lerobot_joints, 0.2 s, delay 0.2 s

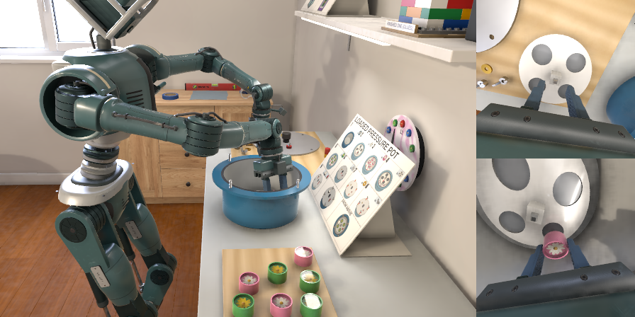R joints 81 8 -98 71 -109 85 -62, 533 -35 67, 17 -20 -97, 78 62 0, 45. L joints 93 58 -108 99 -91 75 52, 459 308 93, 0 1 -100, 19 -98 -1, 42. Torso joints 465. Base. Camera 534 -1089 635, -10 91 -39, 99 12 1
{"right_j1.pos": 81.1, "right_j2.pos": 7.5, "right_j3.pos": -98.1, "right_j4.pos": 71.1, "right_j5.pos": -109.2, "right_j6.pos": 85.2, "right_j7.pos": -61.7, "right_grip.pos": 41, "left_j1.pos": 92.7, "left_j2.pos": 58.2, "left_j3.pos": -107.9, "left_j4.pos": 99.5, "left_j5.pos": -91.3, "left_j6.pos": 74.7, "left_j7.pos": 52.3, "left_grip.pos": 38, "t1.pos": 465.4, "forward.pos": 0.0, "left.pos": 0.0, "turn_left.pos": 0.0}

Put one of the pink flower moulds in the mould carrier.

{"right_j1.pos": 79.6, "right_j2.pos": 6.9, "right_j3.pos": -99.0, "right_j4.pos": 70.3, "right_j5.pos": -110.3, "right_j6.pos": 84.1, "right_j7.pos": -60.4, "right_grip.pos": 38, "left_j1.pos": 92.7, "left_j2.pos": 58.2, "left_j3.pos": -107.9, "left_j4.pos": 99.5, "left_j5.pos": -91.3, "left_j6.pos": 74.7, "left_j7.pos": 52.3, "left_grip.pos": 38, "t1.pos": 465.4, "forward.pos": -0.2, "left.pos": 0.1, "turn_left.pos": 0.0}
